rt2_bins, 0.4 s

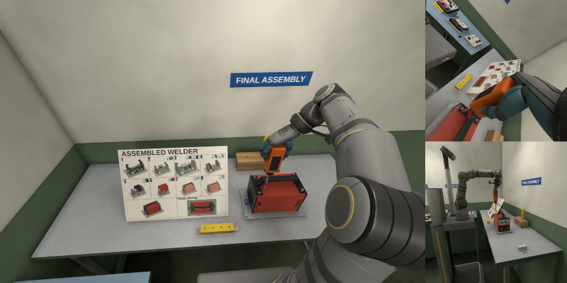R 403 -66 327, 1 -2 -100, 6 100 -2, 36, tips 16 16 105, 17 65 105, 3 64 106. Base. Camera 25 153 716, 77 -5 -64, -7 -100 0

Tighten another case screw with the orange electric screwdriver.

0 128 71 130 128 128 79 189 128 128 128 128 128 128 128 128 128 128 128 128
